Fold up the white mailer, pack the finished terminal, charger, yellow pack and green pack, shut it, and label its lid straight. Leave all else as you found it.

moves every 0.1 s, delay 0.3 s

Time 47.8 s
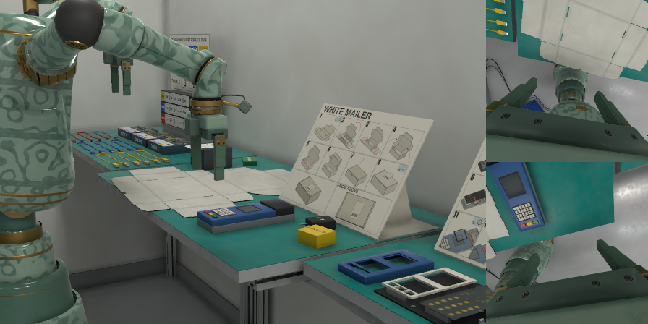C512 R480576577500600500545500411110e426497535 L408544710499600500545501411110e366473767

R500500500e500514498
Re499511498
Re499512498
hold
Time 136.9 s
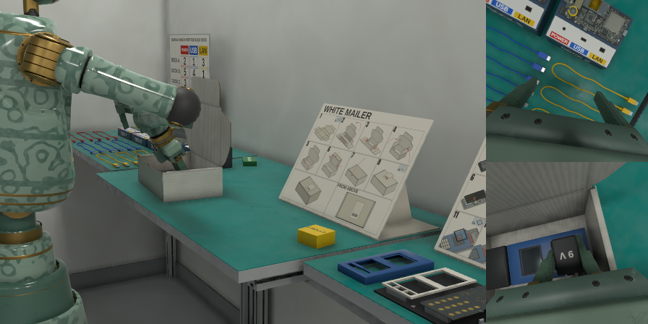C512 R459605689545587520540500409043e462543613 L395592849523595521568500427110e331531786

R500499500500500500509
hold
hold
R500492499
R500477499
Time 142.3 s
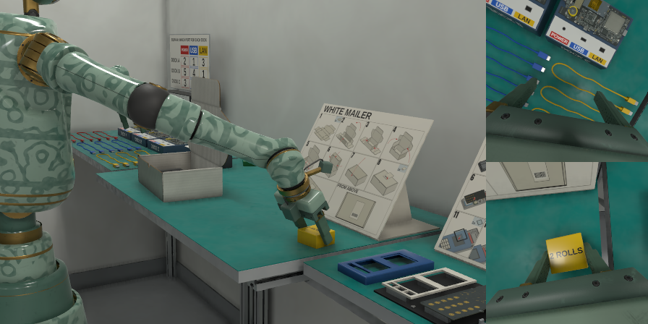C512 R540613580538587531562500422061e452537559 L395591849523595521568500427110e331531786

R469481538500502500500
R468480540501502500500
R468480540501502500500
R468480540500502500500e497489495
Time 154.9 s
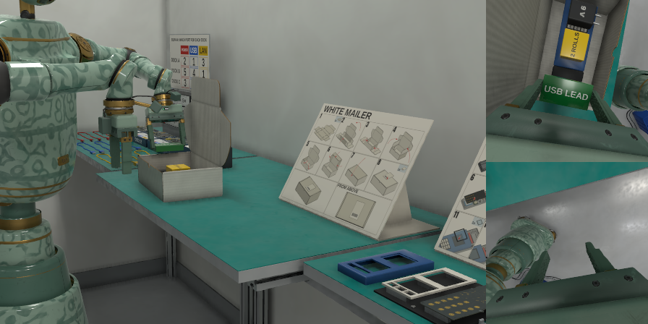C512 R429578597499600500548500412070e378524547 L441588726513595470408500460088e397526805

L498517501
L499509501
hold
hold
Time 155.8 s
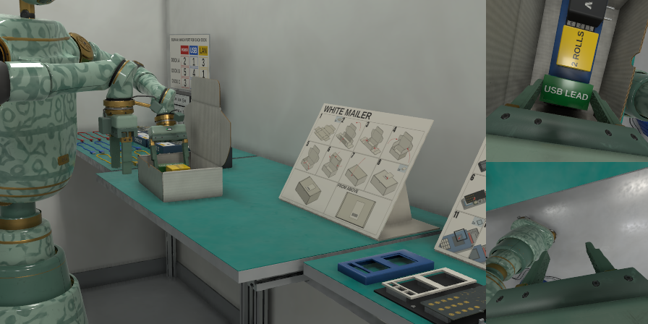C512 R429578597499600500548500412070e378524547 L443602722513594470408500460088e401535801

hold
L499493500
L500481500
L500468500
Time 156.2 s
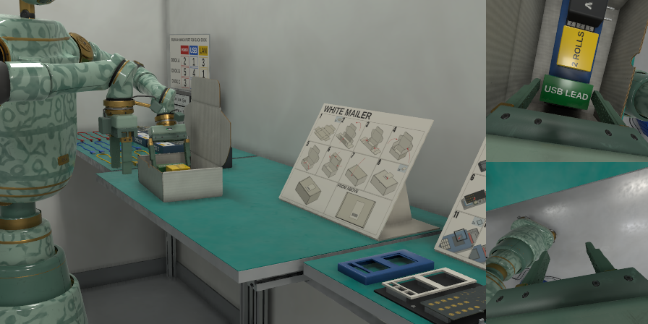C512 R429578597499600500548501412070e378524547 L443602722513595470408500460098e401535801

L500460499
L500456495499501500500
L500458488497503500500
L501468481495506500500
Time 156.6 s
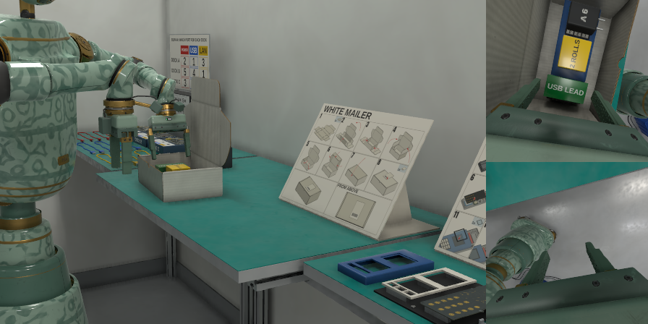C512 R429578597499600500548500412070e378524547 L443592722513594470408500460098e401532802

L501484475493509500500
L501496478494508500500
L500500489
hold
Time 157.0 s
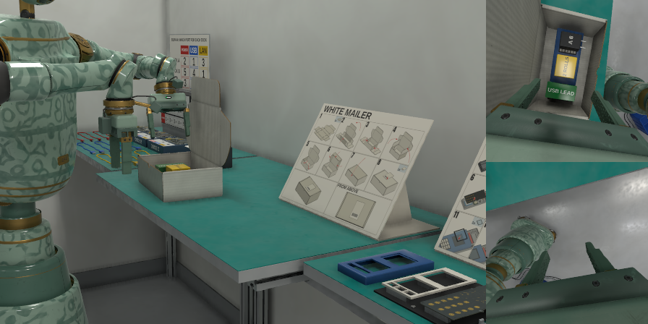C512 R429578597499600500548500412070e378524547 L443576716511593464406499466098e404528801

hold
hold
B500500503
B499498512
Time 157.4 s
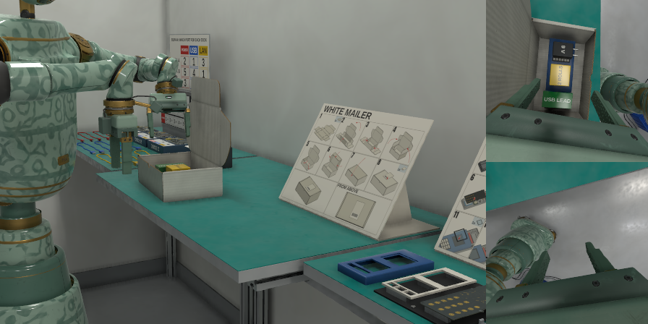C512 R429578597499600500548500412070e378524547 L443576712509591460404497471098e407531799

B499496525
B498495538
B497493549
B497491558
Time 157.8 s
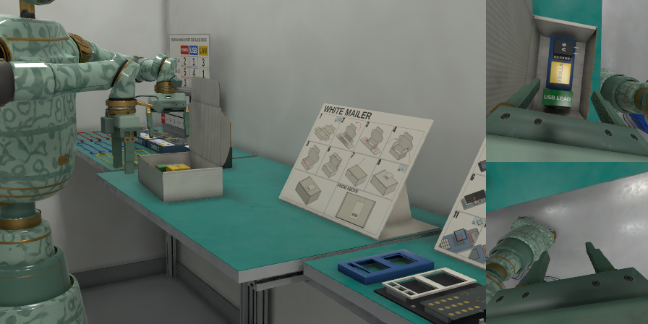C512 R432578600499600500551501414070e382524548 L442576715511591461405497468098e401531801

B497490566
B497490572
B497489574
B496489574
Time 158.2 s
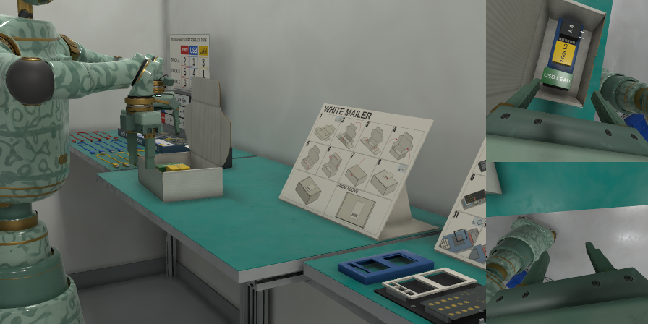C512 R440578612499600500563501422070e396524552 L434576727517591462411497454098e385531806

B496490573
B497490569
B497491562
B497492553
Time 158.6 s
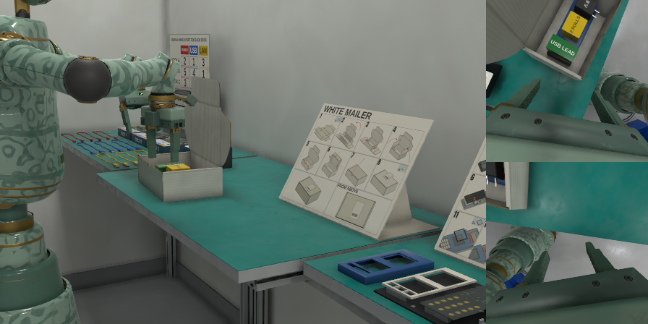C512 R450579632499600500579501438070e420524564 L418576743525591467424497435098e353531809

B498494542
B499496530
B499498518
hold
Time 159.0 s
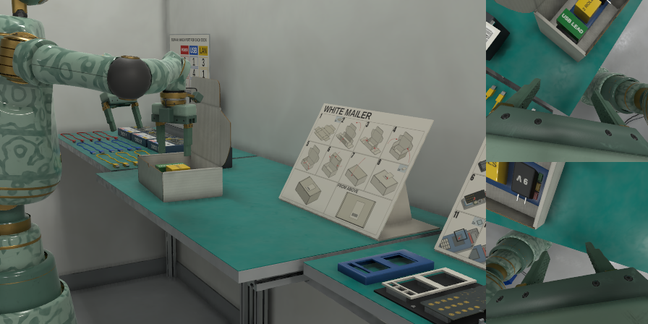C512 R455578650499600499588500453070e439524578 L403576753530591472437497423098e326531806

hold
hold
hold
hold
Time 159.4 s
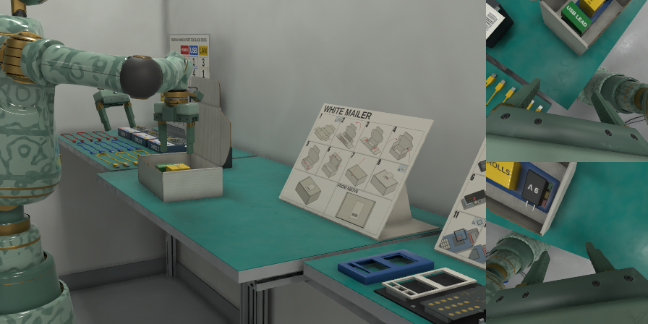C512 R455578654499600499590500457070e444524584 L399576755531591474440497420098e317531804

hold
R510494502506494500466 L512495503498504498460
R520489506512488500500 L526490506495507496460
R528486508516484499500 L535487507494510495460
R532483509519482499500 L540485509493511494468
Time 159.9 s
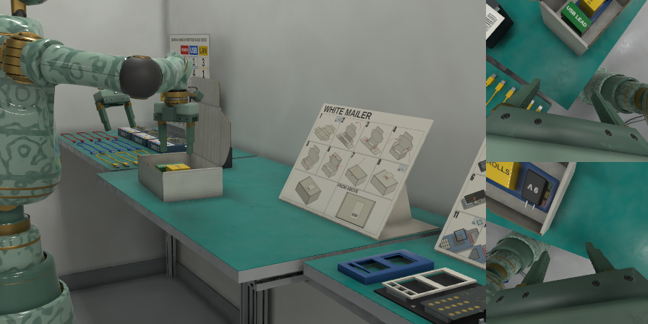C512 R455578654499600499590500457070e444524583 L399576755531591474440497420098e317531804

R533481509521481499500 L542483510492512494500
R533481508521480499500 L542484509493512494500
R533481508520480499500 L542484509493512493500
R532480509520480499500 L542484510492512493500
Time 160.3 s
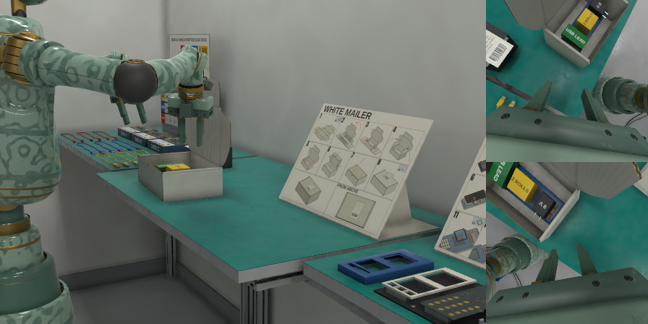C512 R466573658497598522598508480036e441527579 L413571758533586461429495430056e327535803

R531480509520480498500 L542484510492511494500
R530481508520481498500 L540484510493511494500
R527483506517484499500 L535486508494510494500
R521486504513487499500 L527489506496507495500
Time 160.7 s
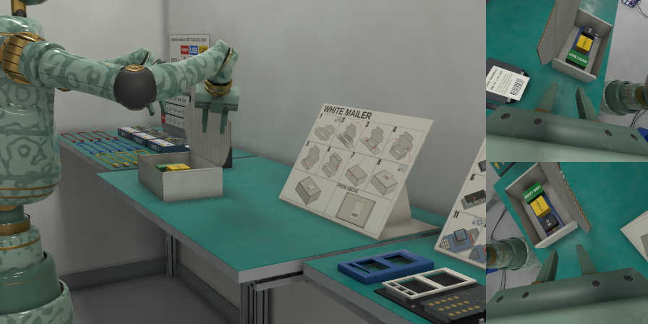C512 R481564661486587548599509512036e442530581 L432563763532577445416495445036e343538800

R510492502508493499500 L514493504498504497500
hold
R499499500 L499499500
hold
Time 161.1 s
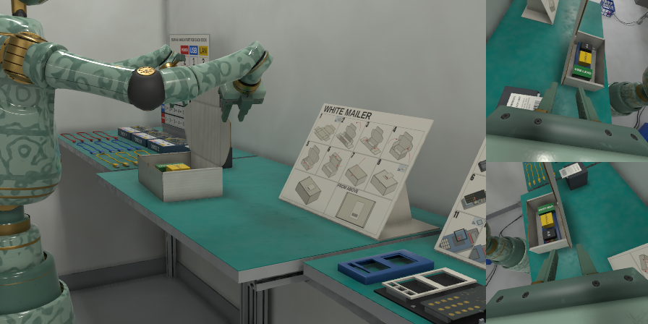C512 R493557664473572564593501538036e446531592 L447557766528569433409498459036e361537793

R500501501 L500501499
R497507506 L503506494
R494512512 L505512488
R493516514 L506516484
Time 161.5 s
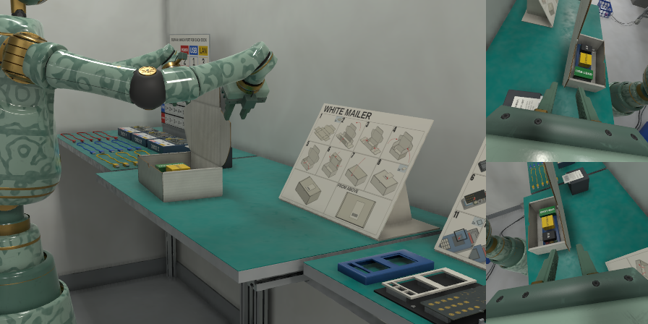C512 R493556665472570565592500539036e447531593 L448556767528568432408499460036e362537793

R493516515 L506516483
R493515515 L505515484
R493513514 L505513486
R496508508 L503508492
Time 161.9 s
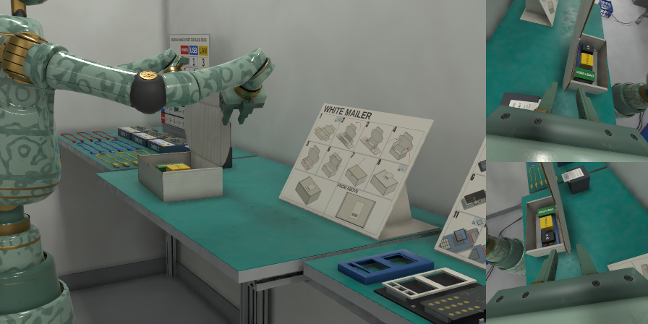C512 R491561669473571565592500539036e446534595 L450561762528568432408498460036e363539791

hold
L499499500
hold
hold
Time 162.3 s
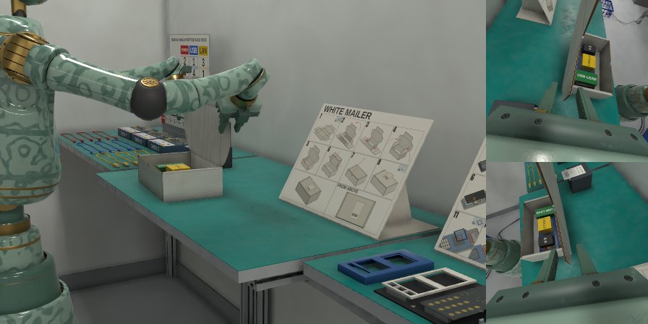C512 R489567674472571565592500539036e446537597 L452567757528568432408498460036e365543789

hold
hold
L499499500
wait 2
R499500500500500500464 L499499499500500500464
hold
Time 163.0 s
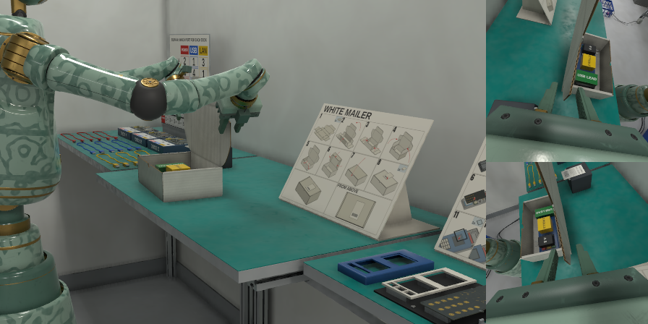C512 R489567674473571565592500539036e446537597 L452567757528568432408498460036e365543789

hold
hold
R500499500500501499500 L499500500500498500500
R497499499500508499500 L496500498500492500500
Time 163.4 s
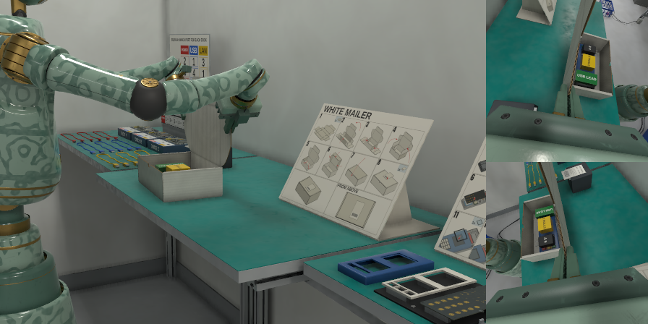C512 R489567674472571565592500539002e446537597 L452567756528568433408499460002e365543789

R494499498500515499500 L493500497500486501500
R491499497500518499500 L491499495500483500500
R491499498500518499500 L492499494500481500500
R491499499500518500500 L492499494500481501500
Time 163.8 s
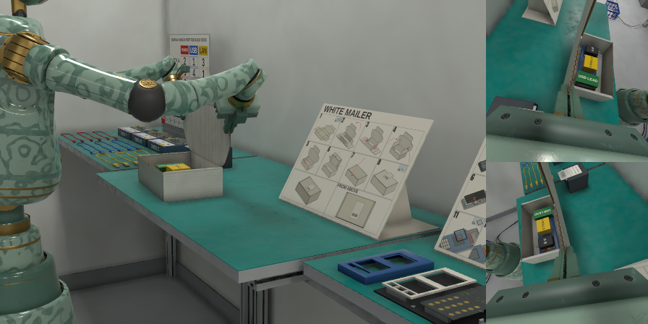C512 R488567674477571567595501532002e445538594 L451567756534568435412499452002e362544790

R491499499500518500500 L493499493500482501500
R491499500500518499500 L493499493501482500500
R491499500500518499500 L493498492501483500500
R492499501500516500500 L495498492500485501500
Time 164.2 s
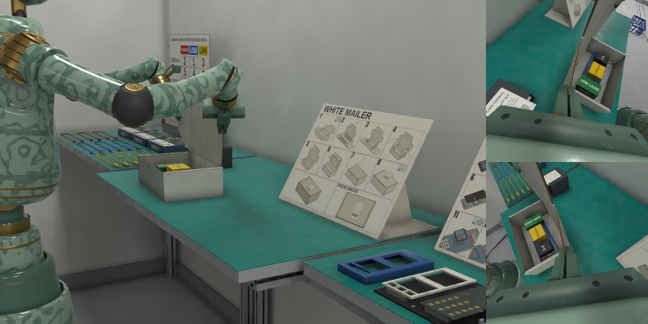C512 R485567673497571570600500504002e440539582 L448567754551568447429499430002e351546794

R494499501500513500500 L496499493500487501500
R496499501500508500500 L498499496500492501500
L499499498
hold
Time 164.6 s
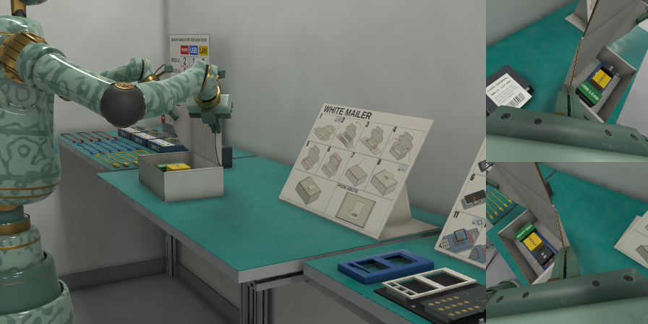C512 R481567674515571569598500479002e436538575 L446567751562569462449499414002e345546796

hold
R490502502500496499540 L498499496500495500500
R481504504500492499540 L496499493500489500500
R476504504500490500540 L496498491500485500500
